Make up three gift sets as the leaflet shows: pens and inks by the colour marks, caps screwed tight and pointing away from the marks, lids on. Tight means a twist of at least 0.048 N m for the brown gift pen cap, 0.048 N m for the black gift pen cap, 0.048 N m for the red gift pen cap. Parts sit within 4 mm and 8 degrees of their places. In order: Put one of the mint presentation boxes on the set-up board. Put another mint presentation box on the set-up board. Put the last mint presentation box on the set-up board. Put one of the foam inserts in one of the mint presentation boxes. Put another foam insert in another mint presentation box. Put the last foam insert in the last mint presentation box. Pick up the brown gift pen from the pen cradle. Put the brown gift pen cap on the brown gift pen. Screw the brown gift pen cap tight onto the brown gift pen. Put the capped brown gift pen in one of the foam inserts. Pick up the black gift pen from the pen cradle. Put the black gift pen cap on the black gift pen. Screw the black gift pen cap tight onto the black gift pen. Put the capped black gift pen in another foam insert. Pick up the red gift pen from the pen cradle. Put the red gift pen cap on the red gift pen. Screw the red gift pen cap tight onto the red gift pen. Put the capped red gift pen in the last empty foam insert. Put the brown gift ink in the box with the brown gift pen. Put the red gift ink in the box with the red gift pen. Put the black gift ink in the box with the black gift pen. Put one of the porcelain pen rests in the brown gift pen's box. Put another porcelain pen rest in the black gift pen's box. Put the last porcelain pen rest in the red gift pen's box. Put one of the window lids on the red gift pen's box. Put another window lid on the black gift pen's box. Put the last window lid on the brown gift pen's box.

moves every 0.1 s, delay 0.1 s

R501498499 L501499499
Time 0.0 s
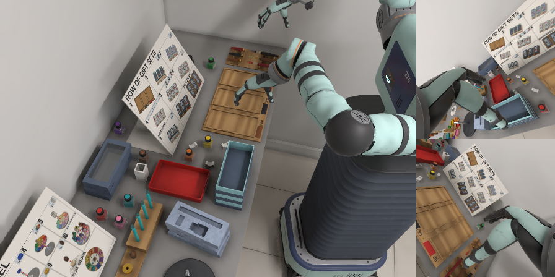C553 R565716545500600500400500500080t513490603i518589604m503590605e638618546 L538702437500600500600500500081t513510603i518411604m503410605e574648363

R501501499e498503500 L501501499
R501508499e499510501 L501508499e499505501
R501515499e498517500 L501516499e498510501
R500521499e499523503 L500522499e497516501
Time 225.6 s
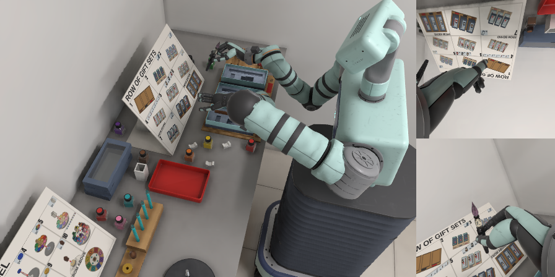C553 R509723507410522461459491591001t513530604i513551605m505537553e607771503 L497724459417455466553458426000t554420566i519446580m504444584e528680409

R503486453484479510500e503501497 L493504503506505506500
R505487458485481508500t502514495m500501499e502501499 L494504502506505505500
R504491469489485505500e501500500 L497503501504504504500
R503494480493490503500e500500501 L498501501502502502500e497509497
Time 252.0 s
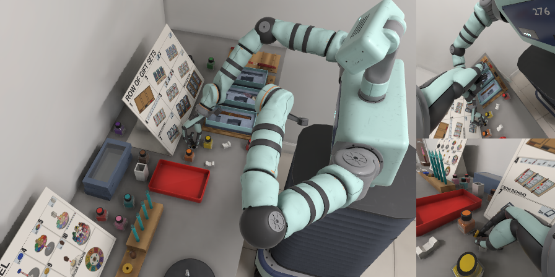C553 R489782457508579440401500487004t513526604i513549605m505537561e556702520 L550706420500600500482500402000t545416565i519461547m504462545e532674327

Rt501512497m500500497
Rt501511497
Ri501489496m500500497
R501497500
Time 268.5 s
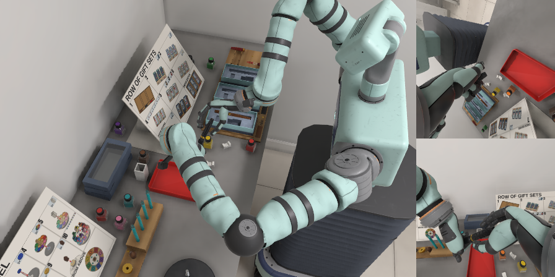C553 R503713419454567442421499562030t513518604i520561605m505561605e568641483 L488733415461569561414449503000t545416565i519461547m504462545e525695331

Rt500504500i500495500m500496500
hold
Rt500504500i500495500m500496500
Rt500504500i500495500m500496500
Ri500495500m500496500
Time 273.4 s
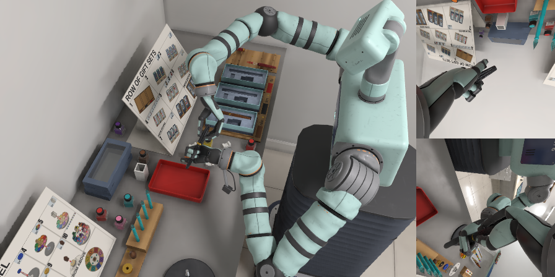C553 R501717416454568443586519454006t513529604i520548606m505547604e550681502 L484720402415458467547469418000t554419567i519462548m504463545e548749330

R501499501475535470500 L510499496515478519500
R501499501475534471500 L511499497515478519500
R501499500476534471500 L511500498515478519500
R501499500476534471500 L510501498515478519500
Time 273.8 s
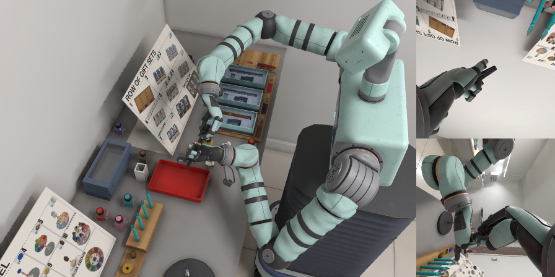C553 R501717416454567442547464420006t513528604i519548606m505547604e554694516 L489720398446449433576504435000t554419567i519462548m504463545e553762348

R501499499476534471500 L510502498515478519500
R501499499476534471500 L510503499515478519500
R501499499476534471500t503517494m500497499e500492499 L510503500515478519500
R502500499476535470500 L509503501514480517500
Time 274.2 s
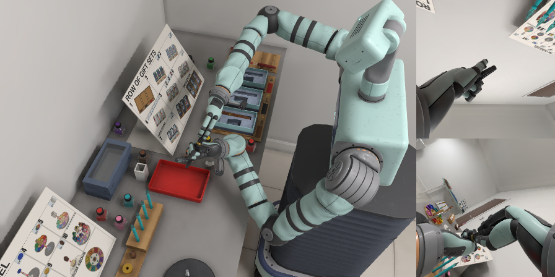C553 R500716416454567442474427437006t513528604i519547606m505546604e557691521 L494722396491459409586543472000t554419567i519462548m504463545e556767373

R502500500477535470500 L507503502512483515500
R501500500478534471500e491515484 L506502502508488511500
R501500498478534471500 L504500501504494505500
R502500498479532472500e488518474 L502498500
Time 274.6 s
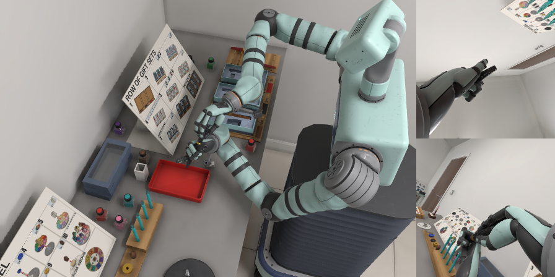C553 R500716417454567441422438491006t512529604i519547606m505547604e553697515 L498724396518474405579561498000t554419567i519462547m504463545e557764385

R502500498482528476500
R502500498488520484500
R502500498495510493500
hold
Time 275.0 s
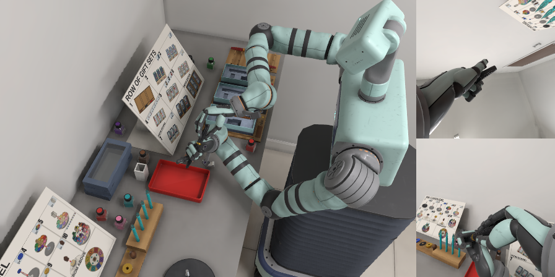C553 R500717416454567441411466531006t512529604i519548606m505547604e551701508 L498724396519474405579561499000t554419567i519462547m504463545e556765385

hold
Rt503512496i499491496m500497499
Rt501504499i500497499m500499500
Rt500499500i500501500m500501500
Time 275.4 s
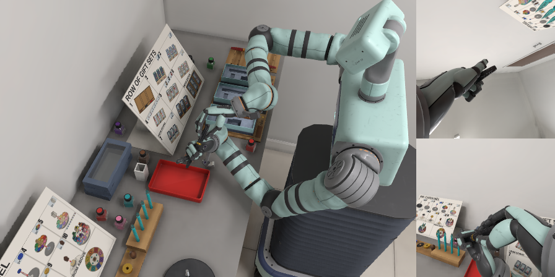C553 R500717416453567442412468534006t512529604i520548606m505547604e550702507 L498724396519474405579561499000t554419567i519462547m504463545e556765385

R501499499t500499500i499501500
Rt500498500i499502500m500502500
Rt500497500i499502500m500503500
Rt500494500i500507499m500506500
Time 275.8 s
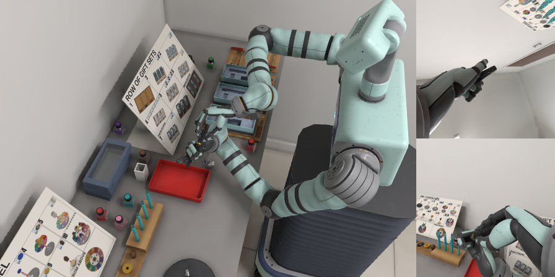C553 R500717416454567442411468533011t512527604i520551606m505550604e550702507 L498724396519475405579561499000t554419567i519462547m504463545e556765385

Rt500489500i500513499m500514500
Rt500491500i500513499
Ri500507500m501508501
Ri500501500
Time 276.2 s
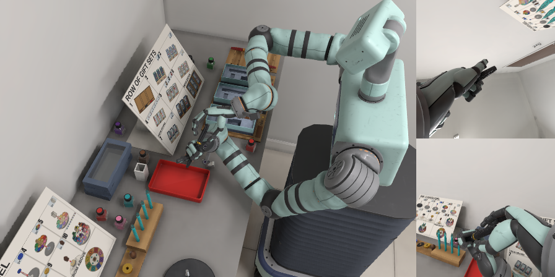C553 R500717416454567442411467533034t512517604i520564605m505563605e550702507 L498724396519475405579561499000t554419567i519462547m504463545e556764385

hold
R501498500501499501500m500499500
R501498500504494505500
R501499500508487511500e505493514
R501499500514478519500
